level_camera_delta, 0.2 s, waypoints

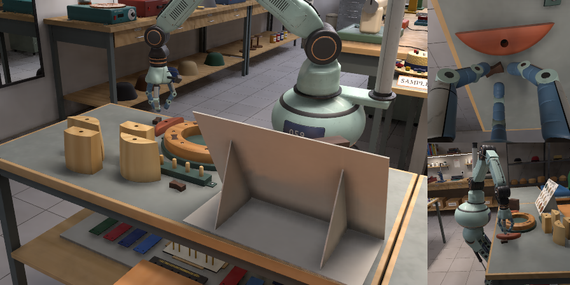R -183 518 1531, 1 100 0, -91 1 -41, 30, tips 0 -23 146, 19 11 146, -20 12 147. Base. Camera 591, 1 39 92, 100 -2 0

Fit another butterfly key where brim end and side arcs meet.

R484518513500514501501t500500500i500500500m500500501 B500499499
